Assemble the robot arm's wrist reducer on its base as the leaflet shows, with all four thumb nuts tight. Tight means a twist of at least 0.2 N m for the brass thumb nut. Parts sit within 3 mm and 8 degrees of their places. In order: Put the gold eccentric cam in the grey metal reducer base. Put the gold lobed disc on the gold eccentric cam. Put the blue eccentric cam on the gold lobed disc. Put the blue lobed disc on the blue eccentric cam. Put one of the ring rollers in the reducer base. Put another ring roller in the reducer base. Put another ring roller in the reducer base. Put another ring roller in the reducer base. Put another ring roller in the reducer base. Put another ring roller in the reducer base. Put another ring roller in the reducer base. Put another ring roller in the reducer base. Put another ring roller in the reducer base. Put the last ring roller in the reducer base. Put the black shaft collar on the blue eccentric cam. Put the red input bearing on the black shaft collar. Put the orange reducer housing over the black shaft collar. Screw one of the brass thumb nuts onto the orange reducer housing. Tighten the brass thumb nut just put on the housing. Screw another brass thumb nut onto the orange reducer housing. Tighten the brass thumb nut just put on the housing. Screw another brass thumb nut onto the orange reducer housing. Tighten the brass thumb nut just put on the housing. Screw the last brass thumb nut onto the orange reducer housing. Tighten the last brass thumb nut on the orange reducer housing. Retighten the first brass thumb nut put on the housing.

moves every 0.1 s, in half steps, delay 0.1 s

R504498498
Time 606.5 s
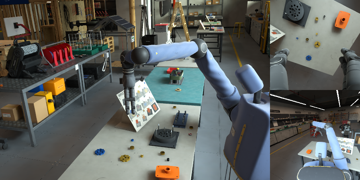C519 R488630567500600500504500400152t500408677i515590678m485590678e590565615

R504496498
R504492498e495498494
R504484498e494490496
R504478498e494484496
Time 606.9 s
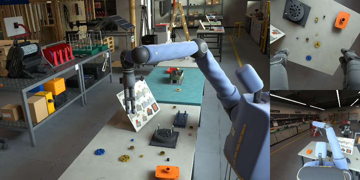C519 R488629567501600500504500400152t500408677i515590678m485590678e591565615

R504472498e496478496
R503466496e496472496
R503458496e495466494
R504454498e495464491
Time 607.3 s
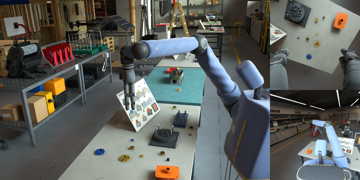C519 R488623567501600500504500400152t500408677i515590678m485590678e591559615

R502450499e501462484
R502446499e504462478
R504448498e502462481
R504456496e496464493
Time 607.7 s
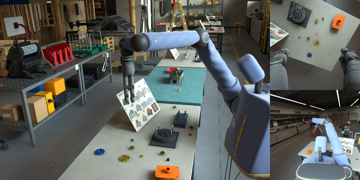C519 R488612567501600500504500400152t500408677i515590678m485590678e592550613

R502458499e494464496
R502458499e494464496
R504456498e494462496
R504456498e495462494
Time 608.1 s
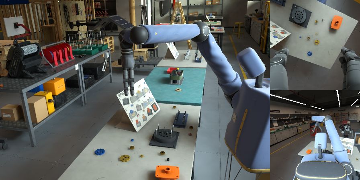C519 R488603567501600500504500400152t500408677i515590678m485590678e592541612

R504454498e496462493
R503456496e494464496
R504456498e495464494
R504458498e495464494
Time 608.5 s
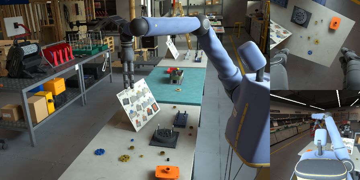C519 R488595567501600500504500400152t500408677i515590678m485590678e592531612

R504458498e494464496
R504458498e492464497
R504454498e496462493
R503456496e496464493
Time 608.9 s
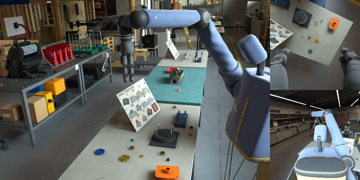C519 R488586567501600500504500400152t500408677i515590678m485590678e592523613

R503458496e495464494
R504458498e492464497
R504454498e495462494
R504454498e495462494
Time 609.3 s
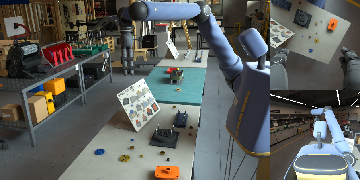C519 R488576567501600500504500400152t500408677i515590678m485590678e592513613

R505454497e495464491
R504458498e495464494
R504458498e494464496
R504458498e495464494
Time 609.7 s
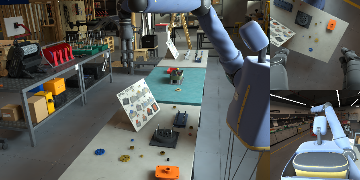C519 R488568567501600500504500400152t500408677i515590678m485590678e592504612

R504456498e493464495
R505458497e493464495
R503456496e495464494
R503452496e498462487
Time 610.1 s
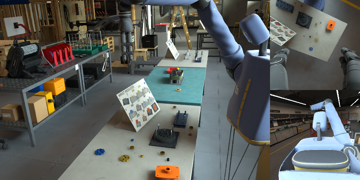C519 R488558567501600500504500400152t500408677i515590678m485590678e592495613

R505454497e495462491
R505456497e495462494
R504458498e492464497
R504456498e495464494
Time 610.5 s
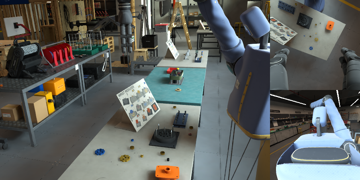C519 R488548567501600500504500400152t500408677i515590678m485590678e592486613

R504456498e495464491
R504456498e495464491
R504458498e493464495
R504458498e492464497
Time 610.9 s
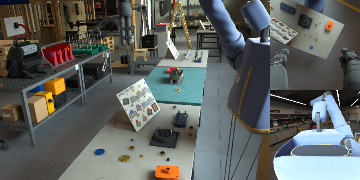C519 R488539567501600500504500400152t500408677i515590678m485590678e592477613

R505462497e489464501
R505468497e485466510
R504474498e486474507
R504480498e492486497
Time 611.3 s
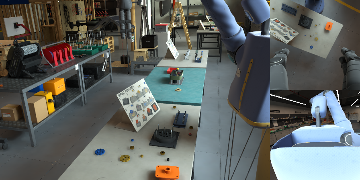C519 R488532567501600500504500400152t500408677i515590678m485590678e591468615

R503488496e495496491
hold
hold
R505496497
